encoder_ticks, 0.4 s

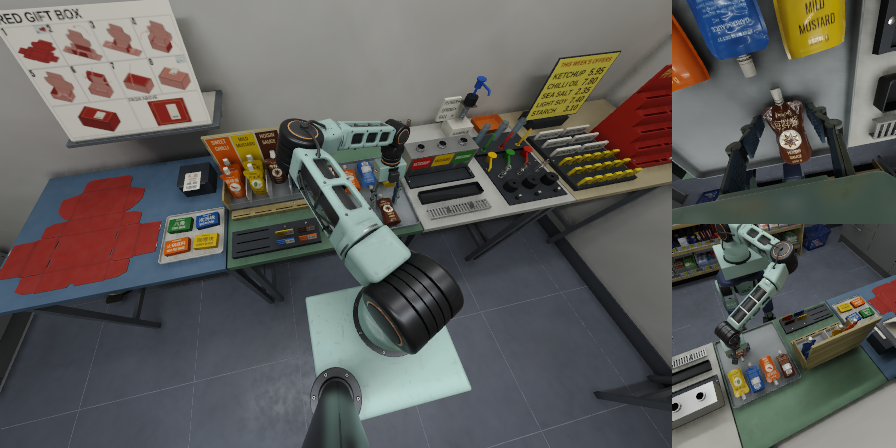R joints -25 86 -70 95 -104 -74 -67, 461 -175 31, -21 0 -98, 3 -100 0, 74. Torso joints 438. Base. Camera -15 121 758, 49 -10 -87, -20 -98 0
1767,3027,1255,3130,864,1208,1284,74,438,0,0,2048

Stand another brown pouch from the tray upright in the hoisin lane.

1771,3029,1256,3118,863,1207,1292,74,438,0,0,2048
